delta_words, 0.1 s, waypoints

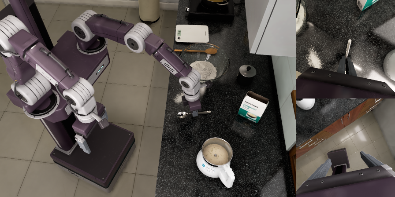R -217 880 463, 0 100 0, -45 0 -90, 110. L 177 1099 692, 17 98 2, 15 0 -99, 6. Camera 1135, -3 82 58, 100 4 0

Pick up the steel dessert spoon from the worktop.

R left 1 tipaway 0 L left 17 up 1 away 2 ccw 17 close 6
